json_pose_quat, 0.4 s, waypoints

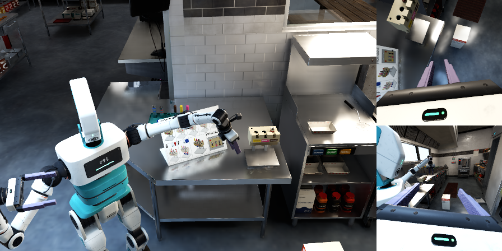R 272 -289 443, 43 90 -7, 87 -44 -23, 128. L 526 557 321, 9 40 -91, 97 -24 -1, 33. Base. Camera 1392 -493 1397, -63 53 -56, 66 75 -4
{"right": {"position": [0.272, -0.289, 0.443], "rotation": [0.427, -0.659, -0.316, -0.533], "gripper": 0.128}, "left": {"position": [0.526, 0.557, 0.321], "rotation": [0.130, -0.771, -0.602, -0.163], "gripper": 0.033}, "base": [0.000, 0.000, 0.000]}

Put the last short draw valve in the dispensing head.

{"right": {"position": [0.274, -0.288, 0.443], "rotation": [0.427, -0.659, -0.317, -0.532]}, "left": {"position": [0.527, 0.559, 0.320], "rotation": [0.130, -0.771, -0.602, -0.162]}, "base": [-0.007, 0.000, 0.029]}
